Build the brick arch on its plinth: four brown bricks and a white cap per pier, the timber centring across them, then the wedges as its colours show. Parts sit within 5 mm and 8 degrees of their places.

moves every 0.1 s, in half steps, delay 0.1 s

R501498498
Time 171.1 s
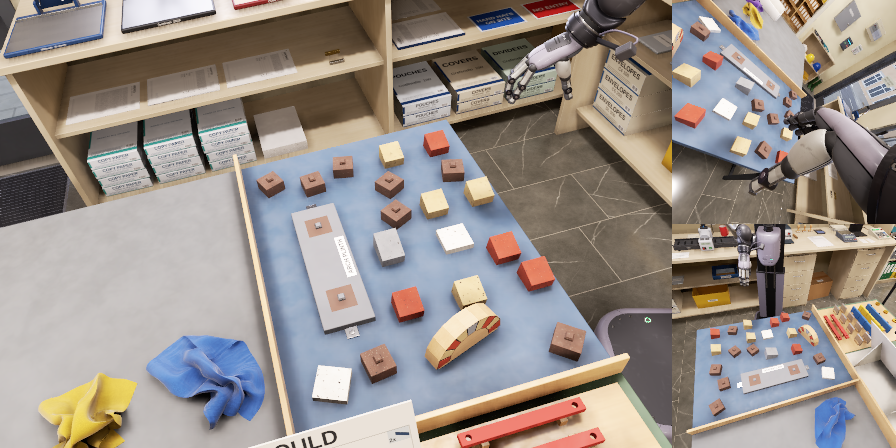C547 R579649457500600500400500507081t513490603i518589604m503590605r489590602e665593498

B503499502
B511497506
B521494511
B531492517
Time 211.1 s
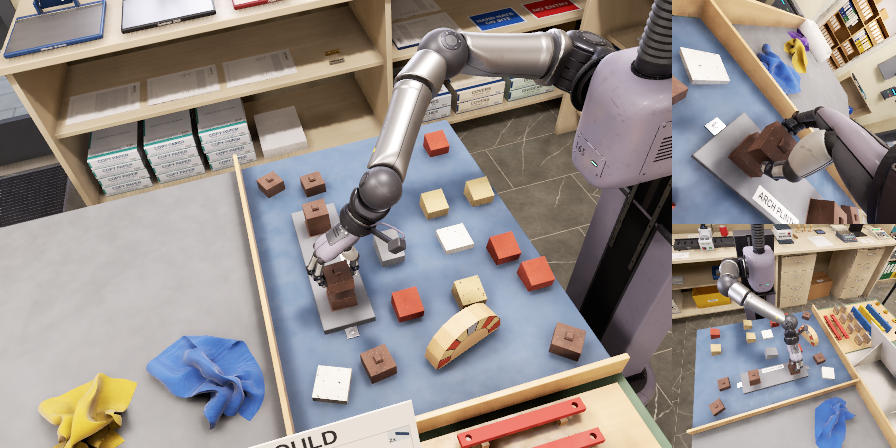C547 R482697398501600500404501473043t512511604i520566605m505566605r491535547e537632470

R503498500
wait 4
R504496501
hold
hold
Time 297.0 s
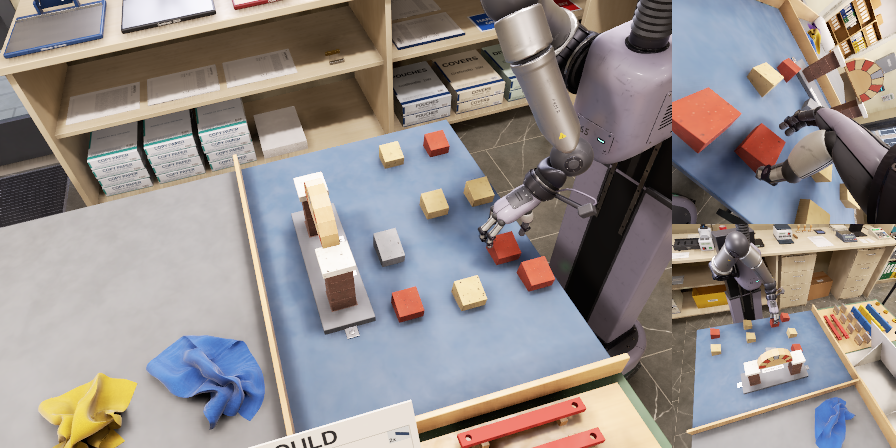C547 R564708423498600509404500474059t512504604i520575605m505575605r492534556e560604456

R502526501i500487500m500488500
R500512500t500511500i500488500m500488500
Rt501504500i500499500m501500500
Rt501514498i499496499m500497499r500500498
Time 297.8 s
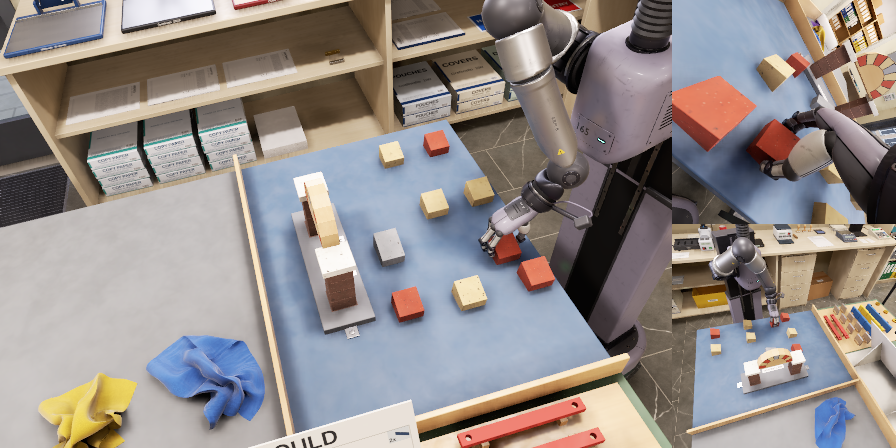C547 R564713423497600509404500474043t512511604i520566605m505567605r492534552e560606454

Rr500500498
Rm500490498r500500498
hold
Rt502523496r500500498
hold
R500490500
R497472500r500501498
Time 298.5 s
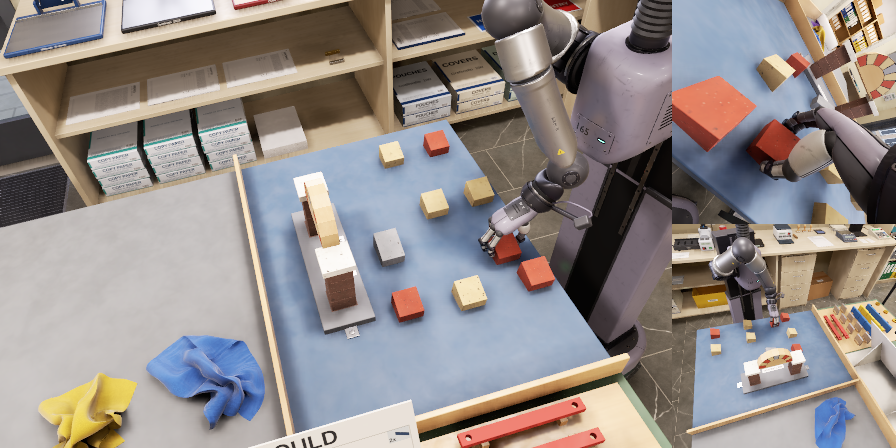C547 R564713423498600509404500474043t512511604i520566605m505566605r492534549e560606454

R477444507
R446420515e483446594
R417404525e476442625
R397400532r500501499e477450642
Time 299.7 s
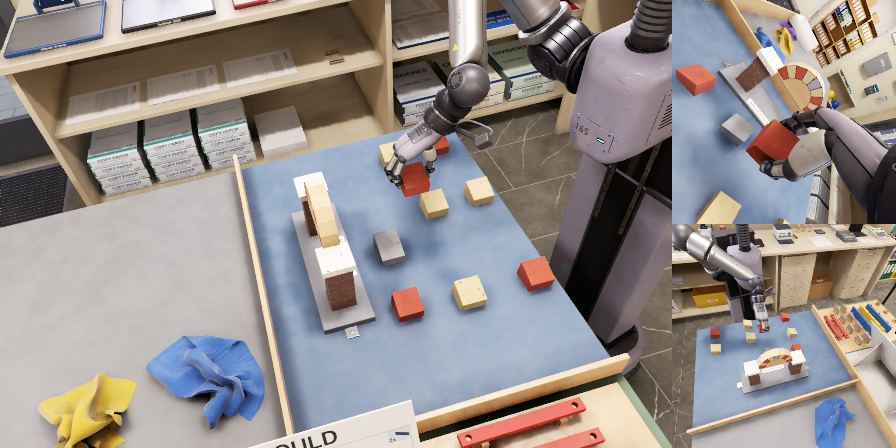C547 R514671438498600508404500474043t512511604i520566605m505566605r492536546e555595508

R368434547e481530542
R364444549e477532528
R360458548e469536513
R357478549e462540500
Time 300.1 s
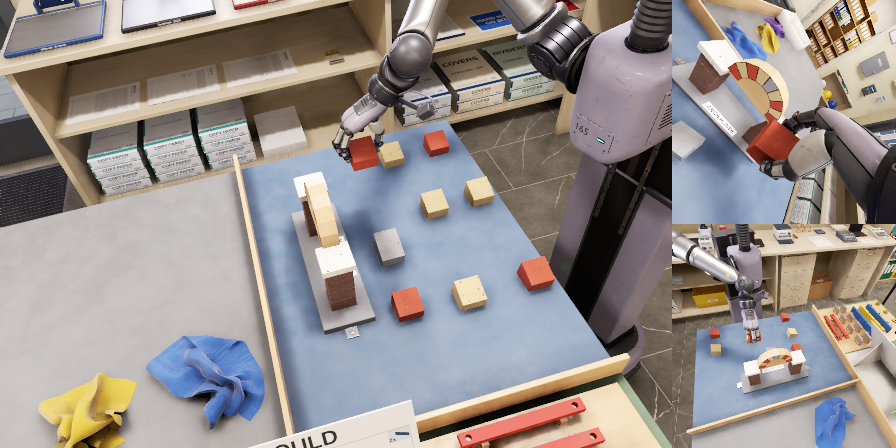C547 R491662447498600508404500474043t512511604i520566605m505566605r492536546e551601514

R369508540e456544485
R389540525e455544473
R422560506e460540470
R459560490
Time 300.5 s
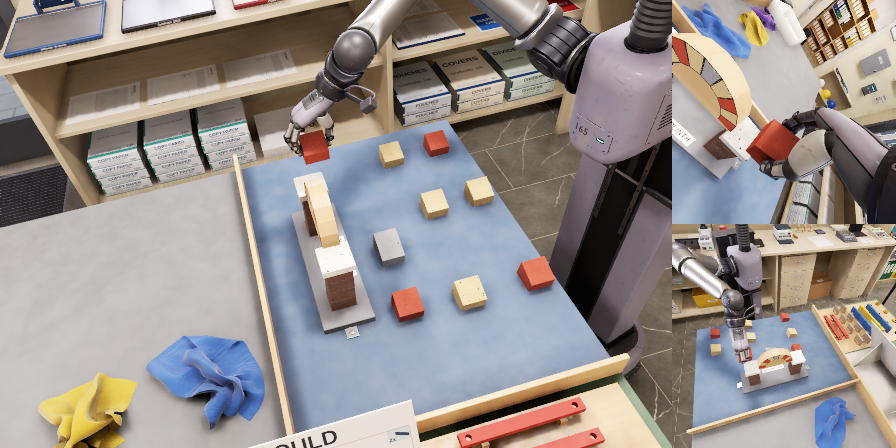C547 R470666452498600508403501474043t512511604i520566605m505566605r492536546e543608510

R487546481
R501528483
R504514488
hold
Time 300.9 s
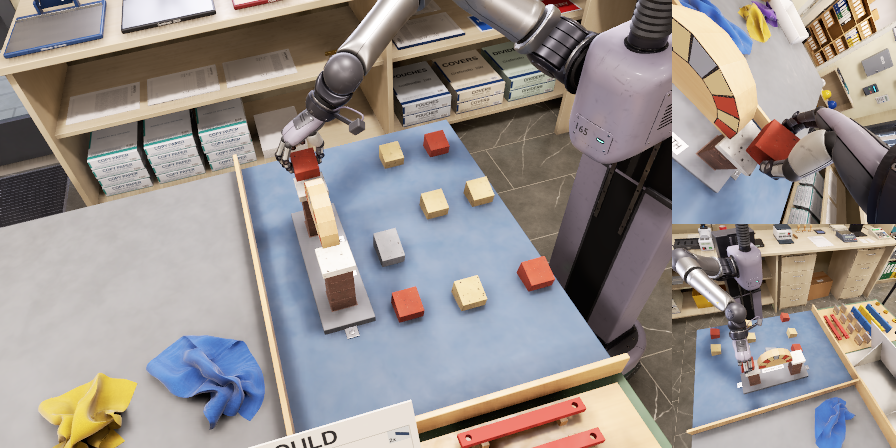C547 R468673450498600509404500474043t512511604i520566605m505566605r492536546e541610507

hold
hold
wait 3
R504494498
hold
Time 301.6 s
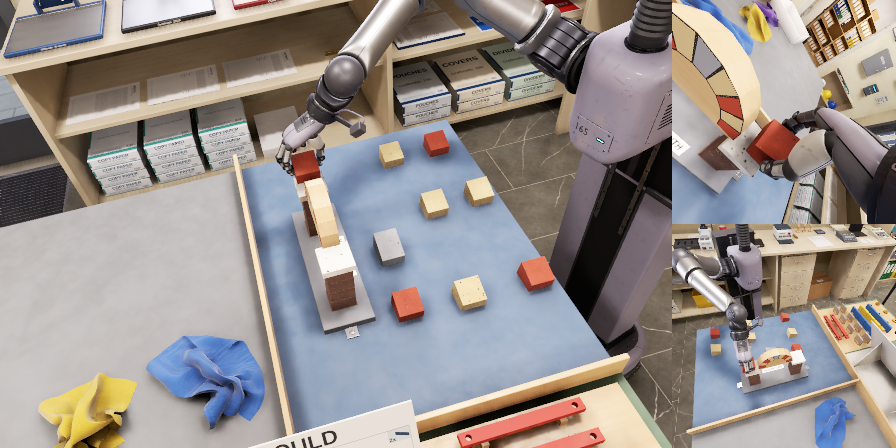C547 R468673449498600508404500474043t512511604i520566605m505566605r492536546e541610507

hold
R504496498
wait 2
R508508491500502500500
R511518486
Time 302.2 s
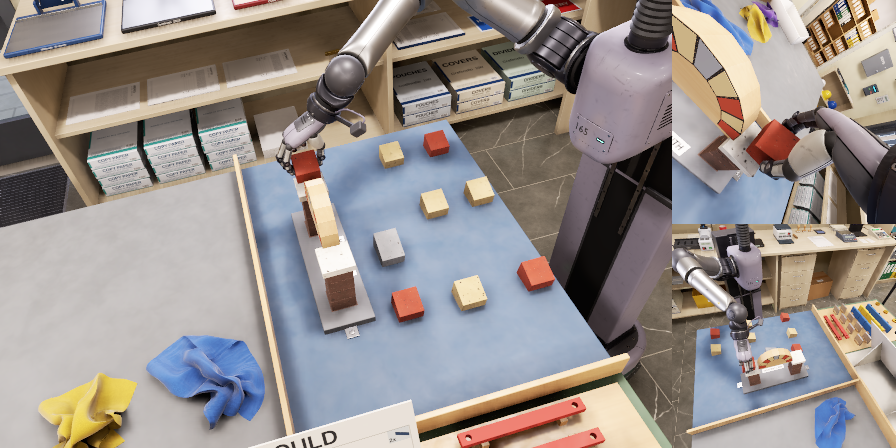C547 R469673449498600508403500474043t512511604i520566605m505566605r492536546e541610506

R512524482
R508518484
R506510487
R504504493
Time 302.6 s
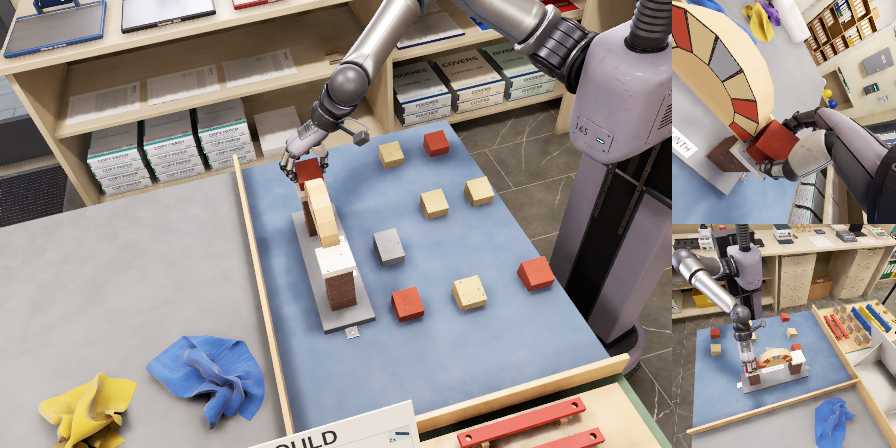C547 R470677446498600509403500474043t512511604i520566605m505566605r492536546e540610504

R504502495
hold
hold
hold
Rt501512499i500494500m500495499
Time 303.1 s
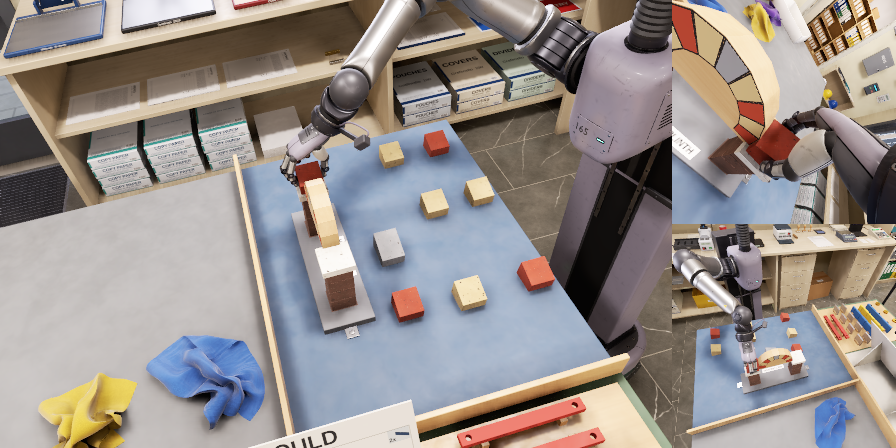C547 R470677446498600508403500474044t512510605i520567605m505567605r492536546e540610503

R503496500t501500500i500499500m500499500
R503494500t500499500i500501500m500501500
R503490500t500498500i500503500m500503500
R503472500t500497500i500504500m500504500
R504446498t500493500i500507500m500507500r500499502
R512412494500496500500t500494500r500499504e516480515
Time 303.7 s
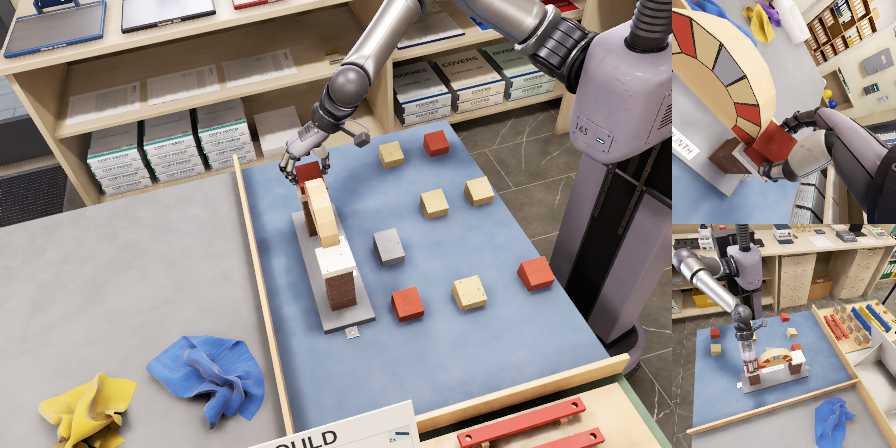C547 R470674446498600508403500474053t512506605i520572605m505572605r492535547e541609504

R527390489500488500500t500497500r500498505e524474522
R556402479500468500500r500499505e525478539
R584432470503448500500r500500505
R599466464503430500500
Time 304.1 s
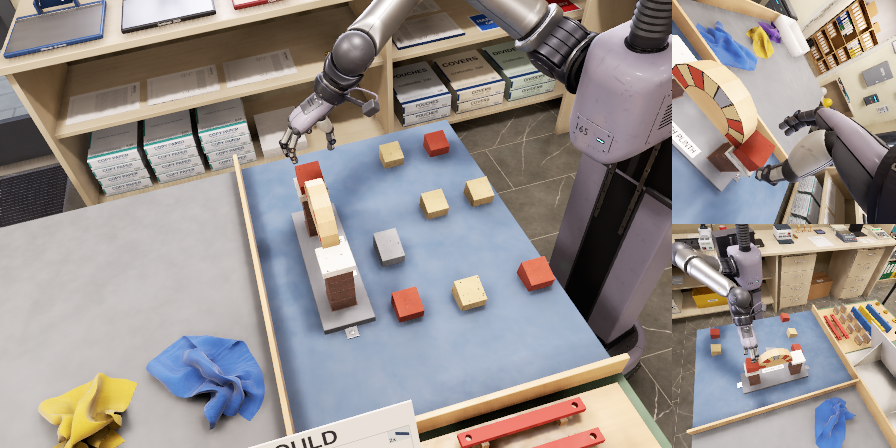C547 R478658443497600508408500460060t512503605i520575605m505575605r492534553e545605509

R602490464502422501500r500500502
R600506463502420501500
R599516464502420501500
R597522463502418501500e488540537
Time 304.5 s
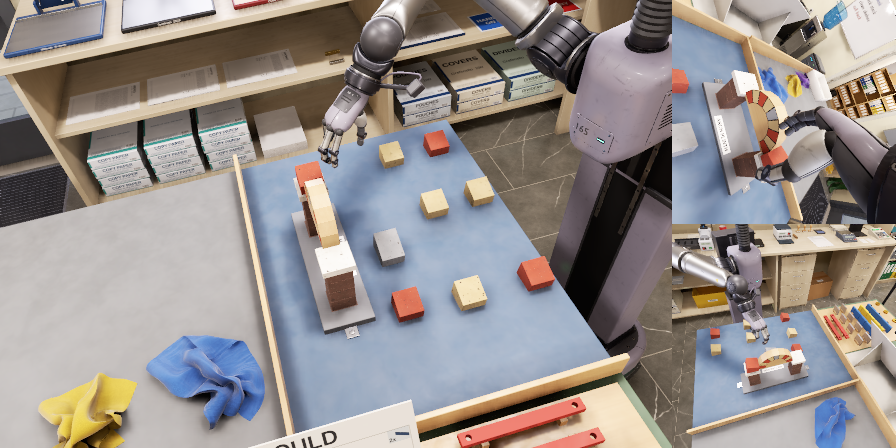C547 R496658436491599507441500419060t512503605i520575605m505575605r492534555e546608518

R597526463500418500500
R595530466500418500500
R595532466499418502500
R593534465499418502500
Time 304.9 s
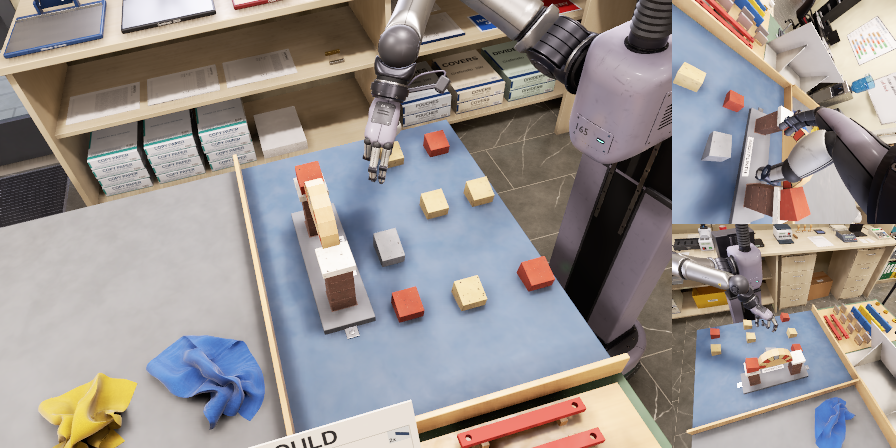C547 R510663431489599503480500402060t512503605i520575605m505575605r492534555e544614522

R593536465500418503500
R592538467500418503500
R592540467499418502500
R589542467499418502500e468536466
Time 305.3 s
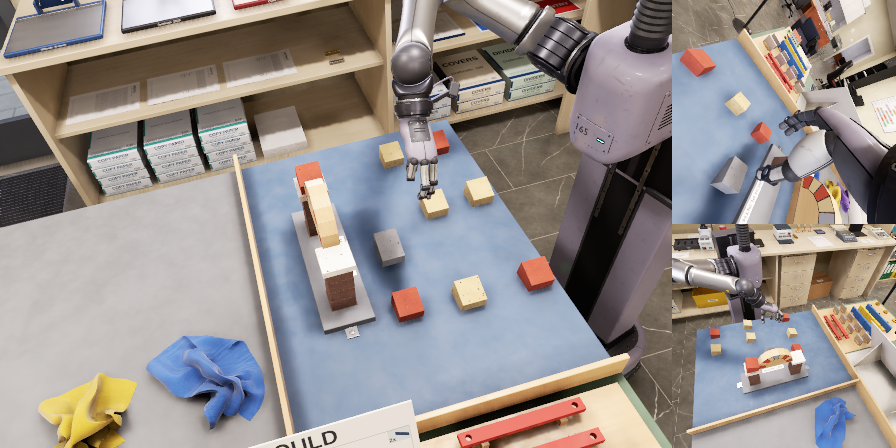C547 R528670424488599496534500406060t512503605i520575605m505575605r492534555e540619520

R589544467499418502500e467536458
R589544467499418502500
R589544467497418500500
R589544467497418500500
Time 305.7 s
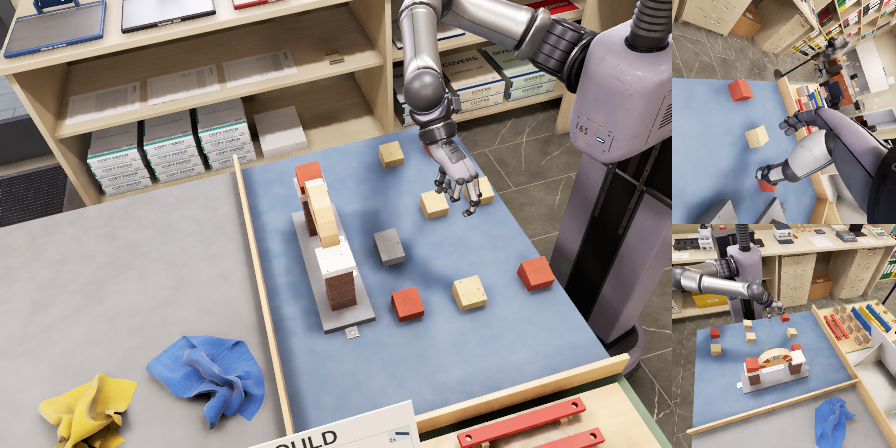C547 R543678419490599490574500433060t512503605i520575605m505575605r492534555e534625511

R588546468497418500500
R586548467497418500500
R586548467497418500500
R586550467497418500500e490538402
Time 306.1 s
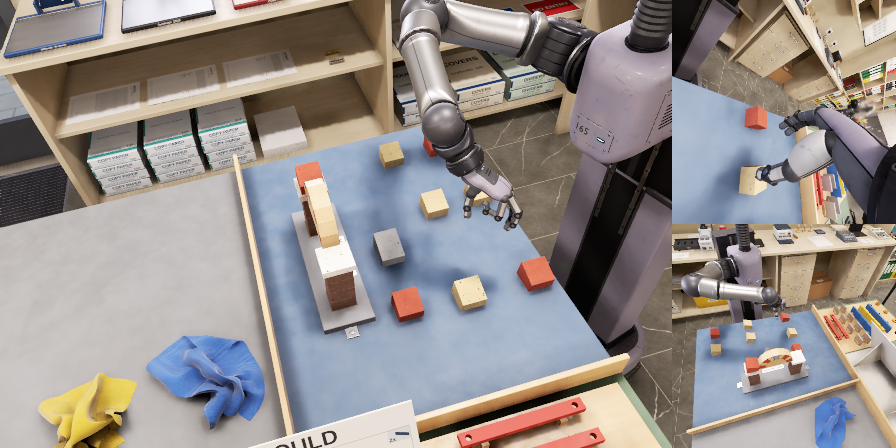C547 R556685414495599485595500469060t512503605i520575605m505575605r492534555e531630497

R585550469497420500500e497540399
R582550469497426500500e504540400
R575548471497436500500
R563546477498454499500
